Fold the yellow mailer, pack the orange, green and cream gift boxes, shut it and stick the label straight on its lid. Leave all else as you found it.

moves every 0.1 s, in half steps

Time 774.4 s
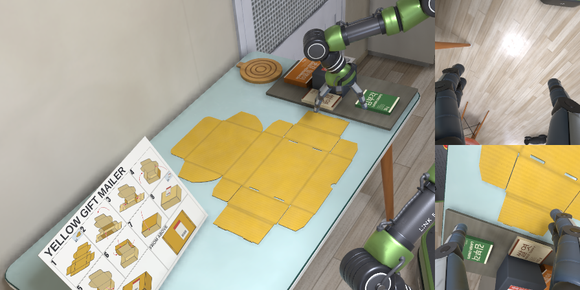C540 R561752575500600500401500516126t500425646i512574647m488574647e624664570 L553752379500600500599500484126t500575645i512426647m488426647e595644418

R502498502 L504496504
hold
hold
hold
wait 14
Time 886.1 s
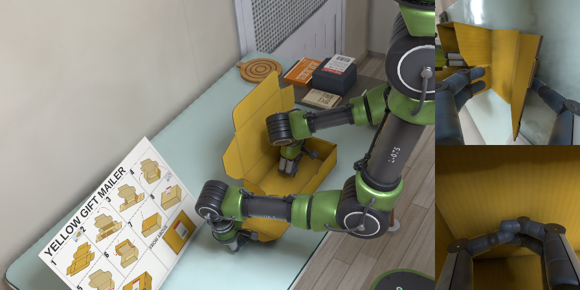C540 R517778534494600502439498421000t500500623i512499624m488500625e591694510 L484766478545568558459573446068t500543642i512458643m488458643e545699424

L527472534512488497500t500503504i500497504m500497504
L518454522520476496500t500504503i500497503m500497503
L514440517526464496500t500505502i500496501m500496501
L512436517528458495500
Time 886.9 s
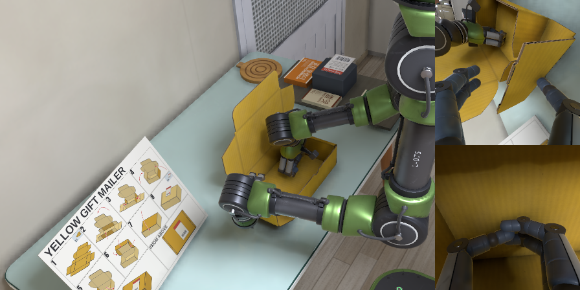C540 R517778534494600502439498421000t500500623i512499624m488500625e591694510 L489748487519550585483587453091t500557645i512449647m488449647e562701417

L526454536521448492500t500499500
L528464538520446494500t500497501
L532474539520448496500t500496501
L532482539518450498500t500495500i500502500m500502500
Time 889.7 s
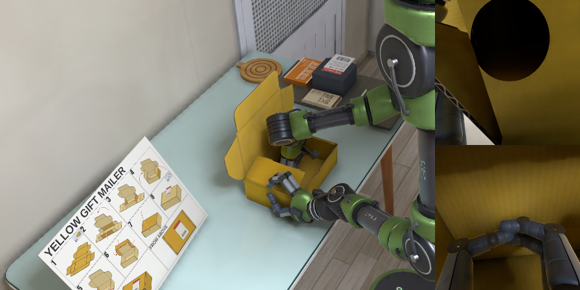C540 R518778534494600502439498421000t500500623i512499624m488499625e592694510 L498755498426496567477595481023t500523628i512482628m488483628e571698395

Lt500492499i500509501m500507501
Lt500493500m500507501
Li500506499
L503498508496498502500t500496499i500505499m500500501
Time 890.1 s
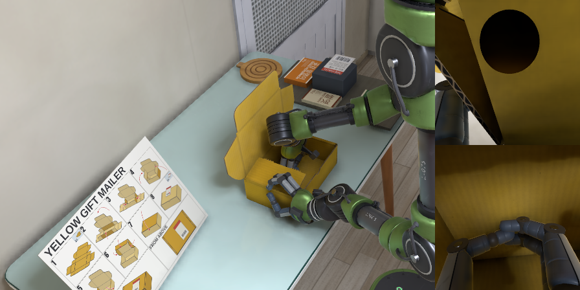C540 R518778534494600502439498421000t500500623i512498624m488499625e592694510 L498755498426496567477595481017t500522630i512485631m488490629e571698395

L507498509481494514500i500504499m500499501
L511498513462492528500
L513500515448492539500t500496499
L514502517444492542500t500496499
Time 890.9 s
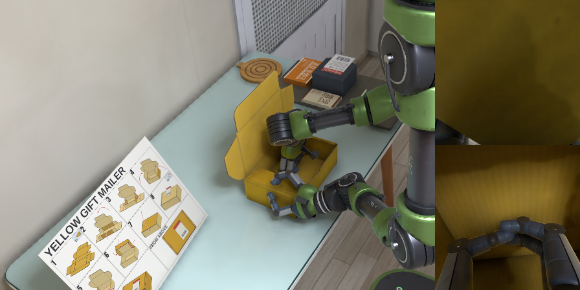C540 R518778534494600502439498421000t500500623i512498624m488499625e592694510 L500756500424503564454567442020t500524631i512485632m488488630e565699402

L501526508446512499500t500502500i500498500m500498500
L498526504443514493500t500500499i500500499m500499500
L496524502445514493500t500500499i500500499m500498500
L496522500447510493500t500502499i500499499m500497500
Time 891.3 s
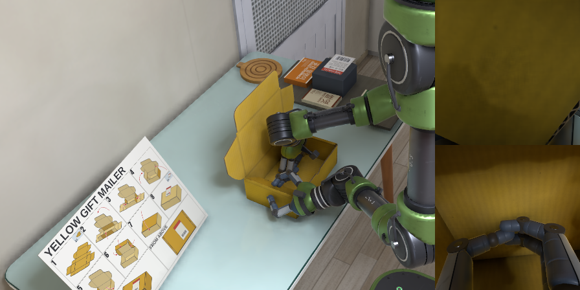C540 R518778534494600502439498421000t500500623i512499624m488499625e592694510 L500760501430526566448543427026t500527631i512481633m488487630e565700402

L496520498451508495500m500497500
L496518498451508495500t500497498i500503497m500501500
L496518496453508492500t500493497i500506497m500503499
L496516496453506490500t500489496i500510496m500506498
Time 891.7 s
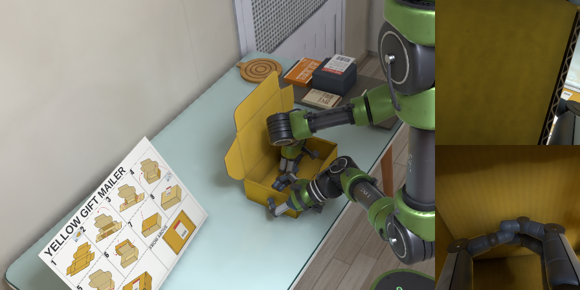C540 R518778534494600502439498421000t500500623i512499624m488499625e591694510 L500763501434544560445526421027t500527630i512479632m488485630e565700405

L495516494457506488500t500486493i500513494m500509496
L495516494461506488500i500512495m500509496
L497518492463506488500t500489494i500512494m500510495
L497518492464506485500t500489494i500512494m500511495
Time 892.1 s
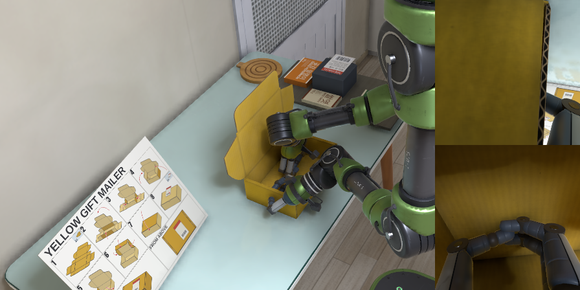C540 R518778534494600502439498421000t500500623i512499624m488499625e591694510 L499766500440564548442508419013t500518626i512486630m488489628e564700409

L499516492475504488500t500488493i500511493m500511494
Lt500490494i500510494
L502510496494500497500t500488495i500511494m500513495
hold
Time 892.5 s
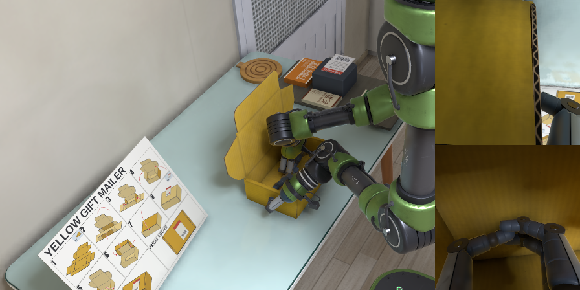C540 R518778534494600502439498421000t500500623i512499624m488499625e591694510 L499767500445571543441502419009t500516624i512489629m488491627e564700412

hold
L502510496
hold
R504514498 Li500510494m500513493
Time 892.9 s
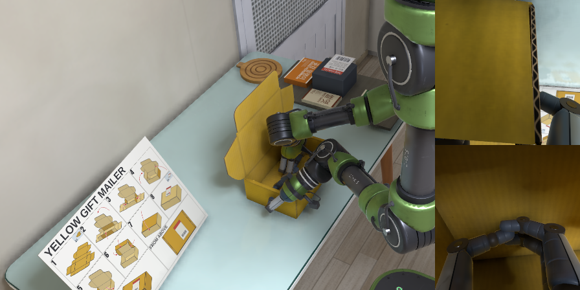C540 R518778534494600502439498421000t500500623i512499624m488499625e591694510 L499767500445572542441502419008t500516626i512490629m488492628e564700412

R506478497
R504434496
R495394490498500504500i500494498m500493496
R480376484493498511500t500505498i500497499m500495498
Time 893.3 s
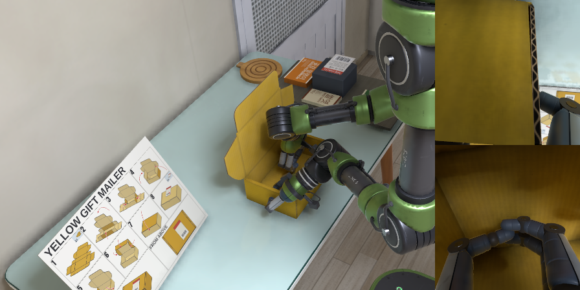C540 R517769533493600502439498421000t500501624i512500627m488500627e595695510 L499767500445572542441502419007t500515625i512491629m488492628e564701412

R459388470486496519500t500504499i500497500m500496499
R436408456481494528500t500503500i500498500m500497499
R418432442481494528500t500500501i500500501m500499500
R409452428484496522500t500496503i500503502m500503501
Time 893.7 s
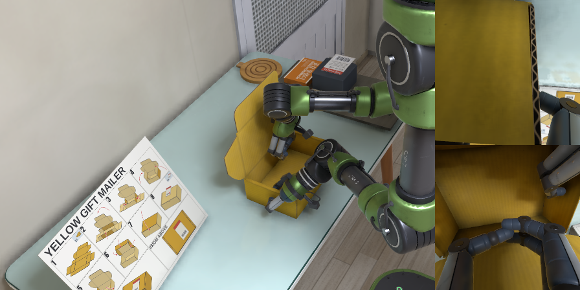C540 R508752526480598492443482420000t500500626i512501628m488501629e595696509 L499767500445572542441502419007t500515625i512491629m488492628e564701412

R407480414495498507500t500495503i500503502m500503501
R415506408505502489500i500503502
R441522427512502477500t500497501i500502501m500501500
R470526461516502474500t500497501i500503501m500501500
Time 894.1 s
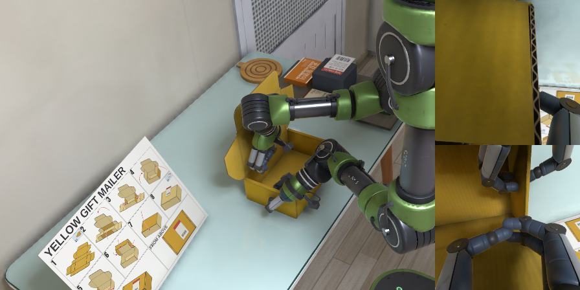C540 R493752512482598493442484420000t500498627i512502629m488503630e579688505 L499767500445572542441502419006t500515625i512491629m488492628e564700412

R493520489512502481500t500496501m500502500 Lt500490496m500513493
hold
hold
hold
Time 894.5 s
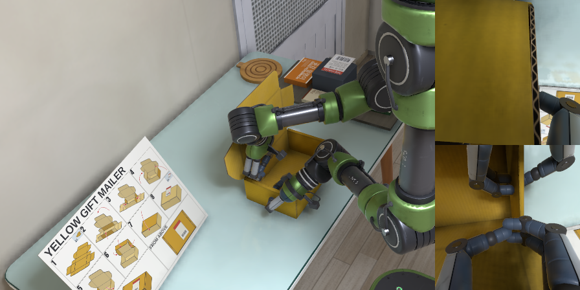C540 R492754510491600498440493420000t500497627i512502629m488503630e572684503 L499767500445572542441502419006t500515625i512491629m488492628e564700412

Rt500497501
hold
hold
R502498500
R504498500m500499500
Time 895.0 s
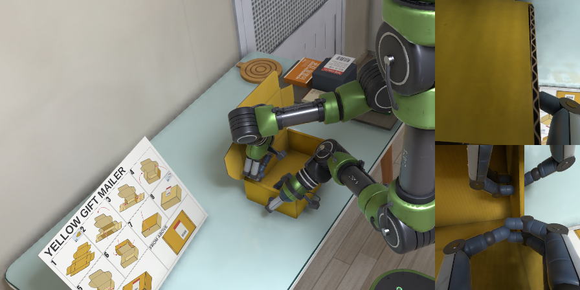C540 R492754510491600498441493420000t500494627i512505630m488505630e572684503 L499767500445572542441502419006t500515626i512491629m488492628e564700412

Lt500490496m500513491
Rt500506497i500496498m500495498
Rt500512491i500491494m500490494
Rt500514489i500489492m500488492
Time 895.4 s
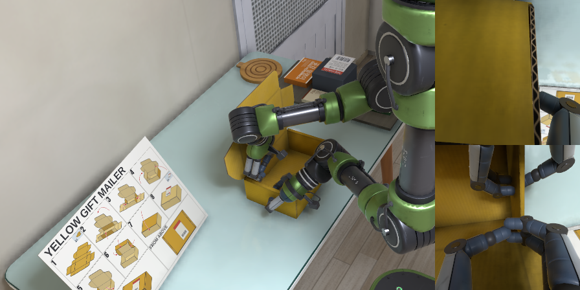C540 R493754510491600498441493420000t500497626i512503629m488503630e573684503 L499767500445572542441502419006t500515626i512492629m488492628e564700412

Rt500508494i500493496m500492495
Rt500503498i500497499m500497498 L502506498
Rt500499501i500501501m500500501 L504502498
Rt500495503i500503502m500503502 L504498500
hold
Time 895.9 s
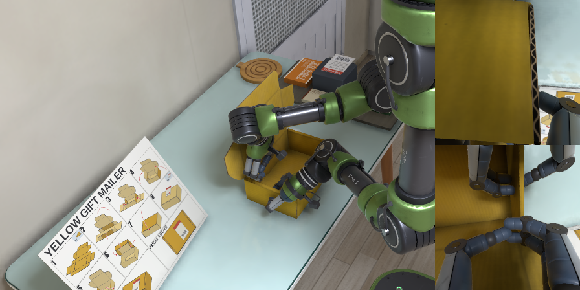C540 R492754510491600498441493420000t500496626i512504630m488503630e573684503 L499767499445573542441502419006t500515626i512491629m488492628e564701412

Lt500489496i500510494m500515490
Rm500501500 Lt500490497m500515491
Lt500494499i500507496m500512493
Rt500502499i500498499m500498499 Lt500492498i500508495m500513491
Rt500509494i500493495m500493495 Lt500490496i500509494m500514490
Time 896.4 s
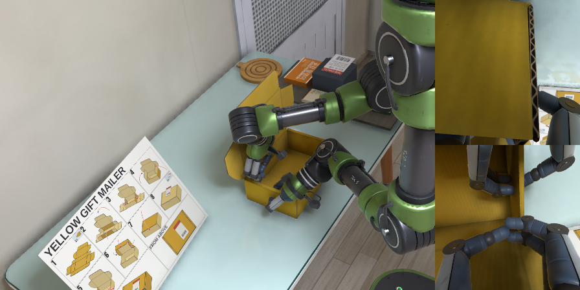C540 R493754510491600498441493420000t500494627i512505631m488504631e573684503 L500767499445572542441502419006t500516627i512492629m488493629e564700411

Rt500514489i500488492m500488492 Lt500488494i500510493m500515488
Rt500510492i500491494m500491494 Lt500493497i500506496m500509494
Rt500504498i500496498m500495498 Lt500499500i500501500m500501500
Rt500500501i500499500m500499500 Lt500502500i500498500m500499500
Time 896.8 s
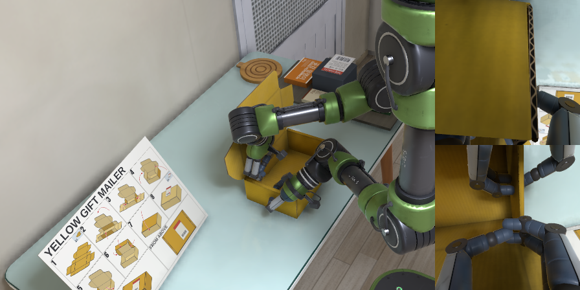C540 R493754510491600498441493420000t500498624i512502628m488501629e573684503 L500767499445572542441502419007t500515627i512491629m488492629e564700411

Rt500496503i500503502m500503502 Lt500503500i500498500m500498500
Rt500496502
hold
L500502500
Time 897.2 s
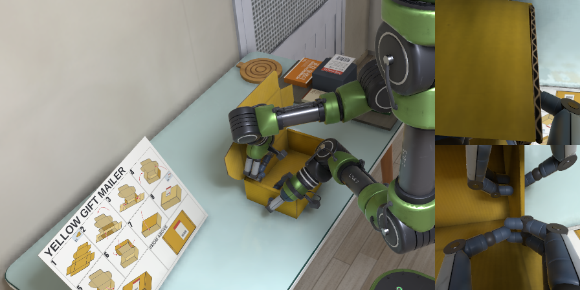C540 R493754510491600498441493420000t500495626i512504630m488504630e573684503 L500767500445572541441502419012t500519627i512489630m488490629e564701412

R502498498 L502504500
L502508500t500499500
Rt500502499i500498499m500498499 L502510500
Rt500508495i500493496m500493496 L502510500
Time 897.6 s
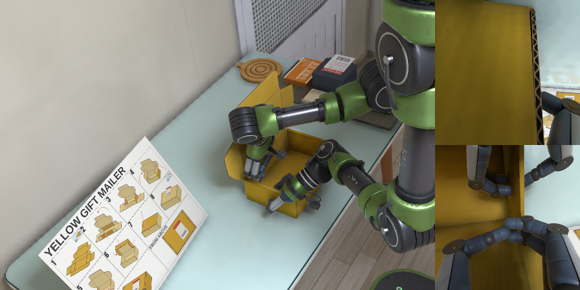C540 R493754510491600498441493420000t500494627i512505630m488504630e573684503 L500768500445572541441502419012t500519627i512489630m488490629e563701412

Rt500514489i500488492m500488492
Rt500511492i500491494m500490494 Li500501499
Rt500505497i500495497m500495497
Rt500501500i500499500m500499500 Lt500496499i500504498m500503499
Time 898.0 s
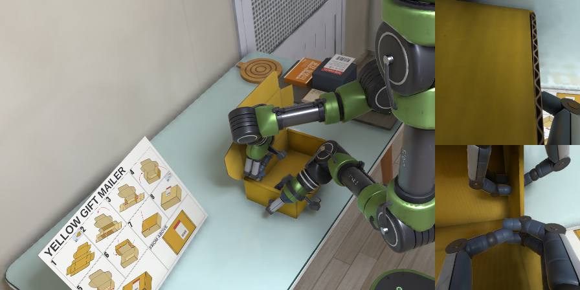C540 R493754510491600498441493420000t500498624i512502629m488501629e573684503 L500769500445572541441502419012t500518627i512488629m488490629e563701412

Rt500497502i500502501m500502501 Lt500490495i500508496m500508496
Rt500496503i500503502m500503502 Lt500484490i500513493m500512493
Rm500502501
Lt500489494i500509496m500510495
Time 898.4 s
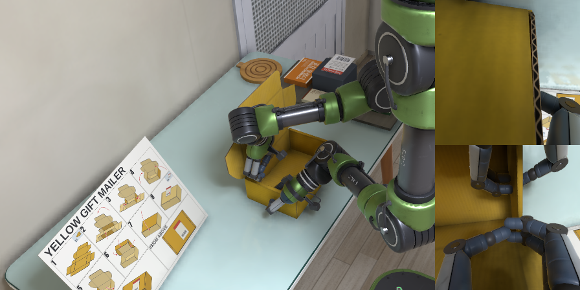C540 R492754510491600498441493420000t500495627i512504631m488504631e573684503 L499769500445573541441502419005t500515626i512492628m488492628e563701412

Lt500492497i500506498m500508497
hold
Lt500490494i500508496m500509495
Rt500502499i500498499m500498499 Lt500491495i500506496m500508495
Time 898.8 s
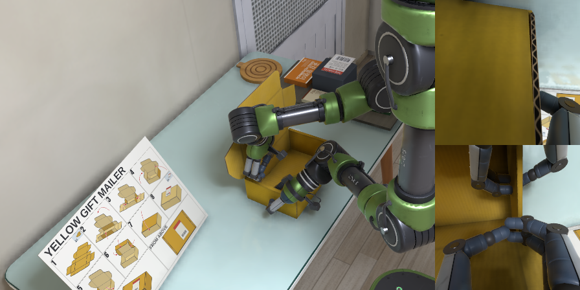C540 R493754510491600498441493420000t500494627i512505631m488504631e573684503 L500769500445573541441502419005t500515627i512493629m488493629e563701412

Rt500508494i500493495m500493495 Lt500490495i500507496m500509495
Rt500514489i500488492m500488492
Rt500511491i500490493m500490493
R504502500t500505497i500495497m500495497 Lt500488493i500509495m500511494
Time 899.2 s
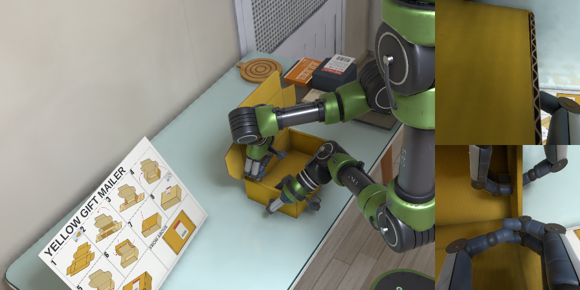C540 R493754510491600498441493420000t500499624i512502629m488501629e573684503 L500769500445573541441502419005t500515627i512493629m488493629e563701412

R506512501t500501500i500499500m500499500 Lt500486492i500511494m500512493
R506520501500502500500t500497502i500502501m500502501 Lt500486491m500513492
R506526501t500496503i500503502m500502502 L502502500t500485491i500511493m500514492
R504524502t500496502i500502501m500502501 Li500511493
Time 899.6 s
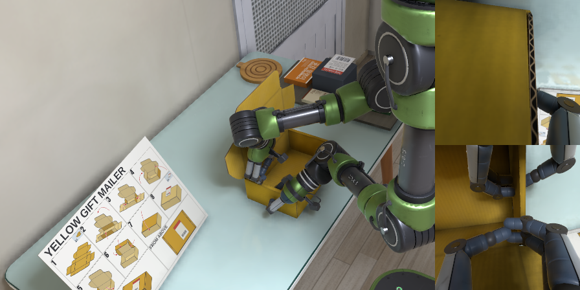C540 R493757510491600498440493420000t500496626i512503630m488504630e573684503 L500769500445573541441502419004t500514627i512493629m488493629e563701412

R502524500500500500500 L500504500
R502526502t500498501 L500506500
R502528502m500501500
R504528504m500501501
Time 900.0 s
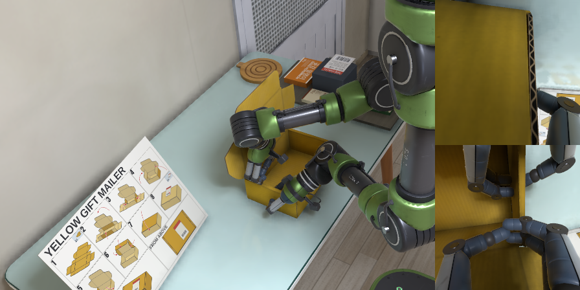C540 R493758510490599497440491420000t500495626i512502628m488503629e572684503 L500769500445572541441501419004t500514627i512493629m488493630e563700413

R504528504
hold
hold
hold
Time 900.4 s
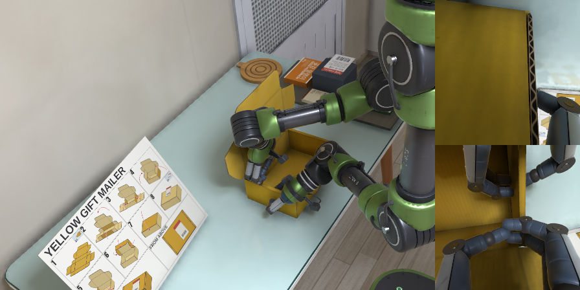C540 R493758510489599496440491420000t500495626i512502627m488503629e572684504 L500769500445573541441501419004t500514627i512493630m488493630e563700413

hold
hold
hold
R502524504 L502504502t500488493i500510494m500512492
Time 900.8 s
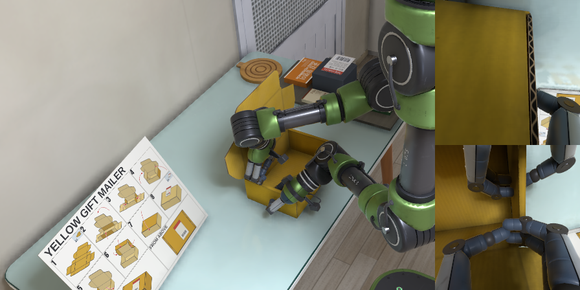C540 R493758510489599496441491420000t500495626i512502627m488503629e572684504 L500769500445573541441501419004t500514627i512493630m488493630e563701413

R502520504i500503503 Lt500495497i500504498m500505497
Rt500498501 L502504504t500501500i500499500m500499500
hold
Rm500501501 L502504504t500501500i500498500m500498500
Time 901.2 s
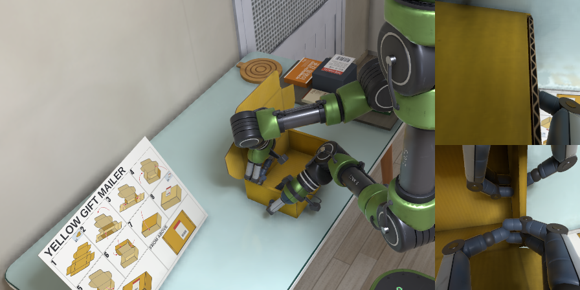C540 R493758510490599497441491420000t500494626i512502627m488503629e572684504 L500770500445573541441501419007t500516627i512492630m488492630e563701413

L503502506i500499500m500499500
L505502506t500503500i500496500m500496500
L505502508t500505501i500491500m500491500
Rm500501501 Lt500506501
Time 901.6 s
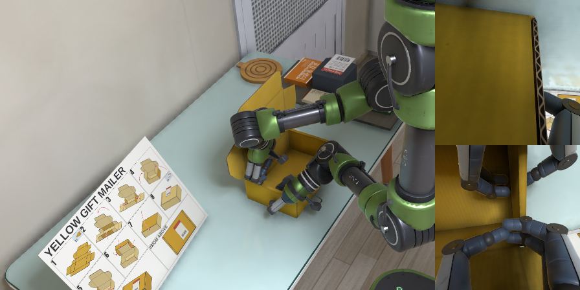C540 R493758510490599497441491420000t500494626i512502627m488503629e572684504 L501770500445573541441502419017t500521628i512487630m488487630e563701413

Lt500506502
Rm500500501 Li500497501m500497501
Lt500501501
Lt500497500
Lt500494500i500499500
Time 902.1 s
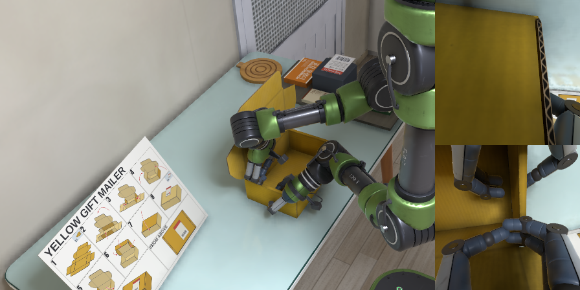C540 R493758510490599497441491420000t500494626i512502627m488502629e572684504 L501770501445572542441502419025t500524629i512483631m488482631e563701414

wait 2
L498502500t500497500
Rm500500501
Lt500497499
L498502502t500497499
Lt500497499
hold
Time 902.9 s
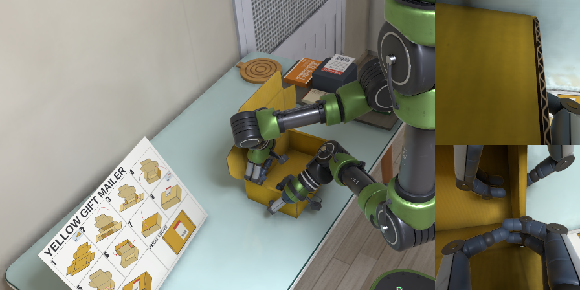C540 R493758510490599497441491420000t500494626i512502627m488502629e572684503 L500770500445572541442501419021t500520630i512482631m488482631e563701414

R502520504 Lt500497499
R502526504
R502528504
hold
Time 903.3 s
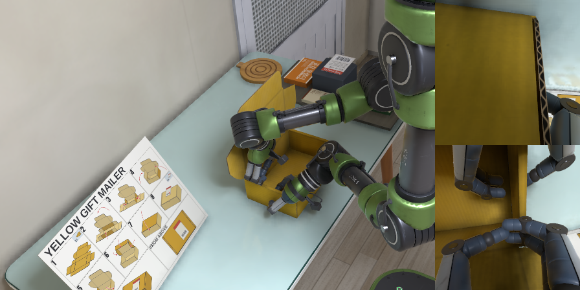C540 R493758510489599497441491420000t500494626i512502627m488502629e572684503 L500770500445572541442501419021t500520630i512482631m488482631e563701414

Ri500504504
Lt500496498
hold
hold
R502510504 L500498502501504492500t500501499i500497500m500496500
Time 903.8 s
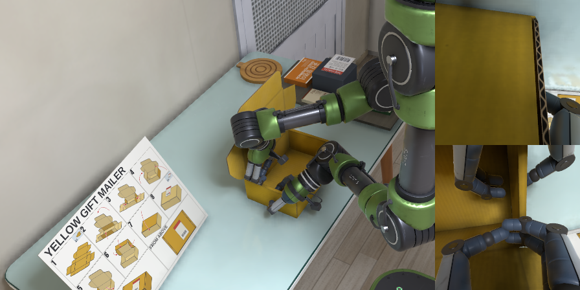C540 R493758510489599497441491420000t500494626i512502627m488502629e572684504 L500770500445572541441502419020t500519630i512482631m488482631e563701414

R502496504504500496500 L500496500501508486500t500502499i500496500
R502482502 L500492498500512480500t500506499i500493500m500493500
R504468502502500500500 L499492494500514478500t500504499i500497500m500497500
R521456508493498513500i500501501 L503492492500512480500t500508500i500494500m500493500
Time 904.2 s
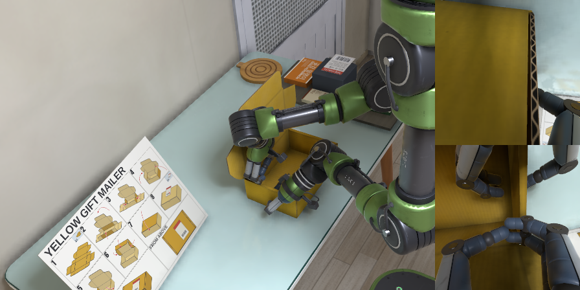C540 R492756511491600497441492420000t500493627i512505631m488503630e573684504 L500769500455578544437508423030t500524629i512477631m488477631e564701411

R544450518483494528500t500506496i500495497m500495497 L503492492500510484500t500505501
R563452532477490534500t500507495i500494496m500494496 L504492496501508488500t500504501i500496500
R585456552481478528500t500502498i500498498m500499498
R601464571487464515500t500493502i500506501m500507501 L506484497499500494500
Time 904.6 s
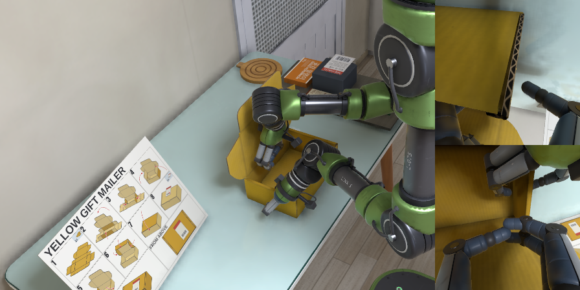C540 R501748515476596486448475418000t500496625i512503629m488501629e592694507 L501768499464581547434514426040t500529629i512473631m488472631e565700409

R611474584496454502500t500482504i500515502m500512501 L511440493497492488500
R613482588503450494500t500489504i500509502m500509502 L516396482494484482500
R613486588507448489500t500486502i500514501m500514501 L514370460494480476500
R615488587507448489500t500495500i500506500m500508500 L506374437494480475500
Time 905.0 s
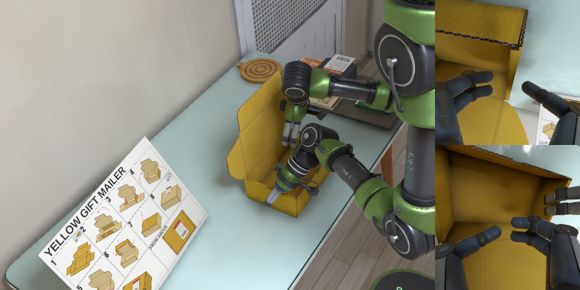C540 R520744530481596479473474407014t500482629i512514631m488512631e609699510 L503754497468585543441517421040t500529629i512472631m488472631e566700408

R615486587507448489500t500489500i500513500m500514500 L489396409496482474500
R615486585509448487500t500496500i500505500m500506500 L471422386498484476500t500501500i500499500
R613488586509446487500t500489501i500512500m500513500 L451454370502486478500
R602490577509452489500t500491502i500510501m500511501 L437474365504488482500m500499500
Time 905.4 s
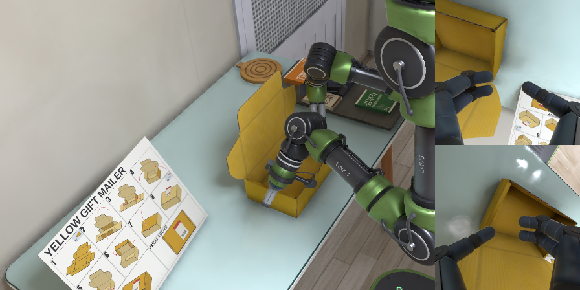C540 R539742545495598479501479402034t500473629i512525631m488524631e622701509 L499740479477589539452525416041t500530629i512472631m488472631e571699404

R567492552505468493500 L431488362506488483500t500501500i500499500
R532496523 L429492362507490485500t500501500i500499500
Rt500499500 L427492362507490487500
R502500500 L427492362509492489500t500501500i500499500m500499500
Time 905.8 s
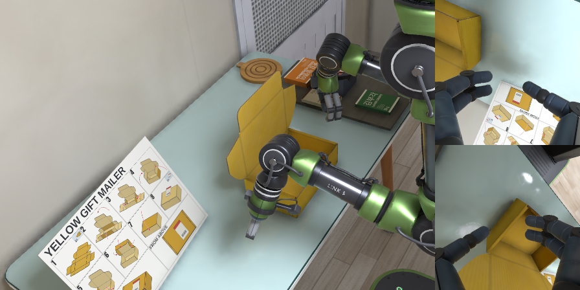C540 R548741551500598480515481403050t500465631i512533632m488533632e626701507 L487738456484589542459533415043t500530629i512471631m488471631e578699408

L426492360509494493500t500501500i500499500
L428492360510496495500t500501500i500498500m500498500
L428492360508496497500t500501500
L428492360508496499500t500501500
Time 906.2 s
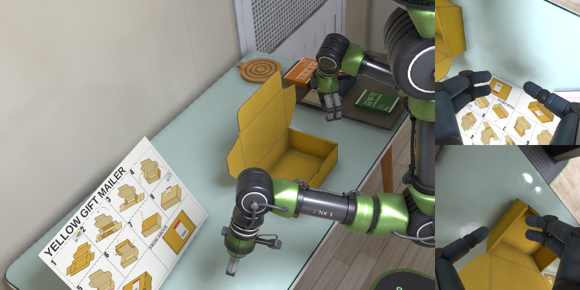C540 R548741552500598481514481403051t500466630i512533632m488533632e626701507 L475736433487587548463541416045t500531629i512469631m488469631e572700416

L428494360508498503500t500501500
L428494360507500505500t500502500i500499500m500499500
L429492362505500508500t500501500
L438492375503500508500
